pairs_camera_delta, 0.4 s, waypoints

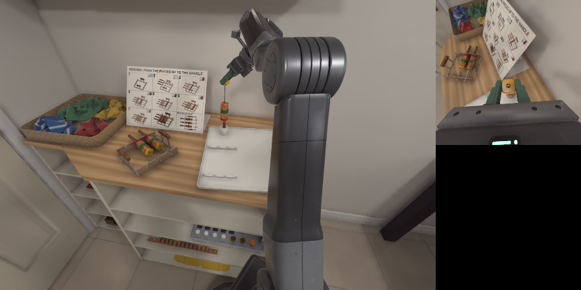R 31 -266 764, -57 36 74, 51 -54 67, 29. Base. Head 40 39. Camera 673, 0 -78 -63

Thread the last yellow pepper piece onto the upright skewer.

position x=+0 y=+49 z=+39 grip=-10 | base forward=+0 left=+0 turn_left=+0.0 | head pan=-0.1 tilt=+0.0
